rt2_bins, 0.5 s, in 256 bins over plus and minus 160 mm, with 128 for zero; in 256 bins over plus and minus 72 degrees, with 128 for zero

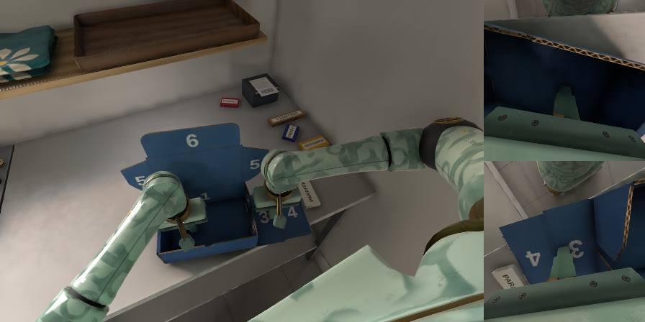R 355 -250 15, 0 1 -100, 31 95 0, 0. L 421 -40 15, 2 -14 -99, 30 94 -13, 0. Base. Camera 132 -35 623, 55 -29 -78, -47 -88 0

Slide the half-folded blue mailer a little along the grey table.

0 139 138 127 128 128 132 254 133 140 128 128 129 132 254 128 128 128
